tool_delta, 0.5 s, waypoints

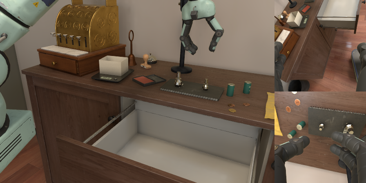R 243 200 895, 24 96 11, -88 16 45, 45, tips 0 -34 176, 15 32 178, -15 33 178. L -591 105 869, 75 65 13, -10 30 -95, 152, tips 0 92 177, 15 -91 178, -15 -91 178. Camera 645, 0 39 92, 100 0 0

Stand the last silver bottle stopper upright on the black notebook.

done
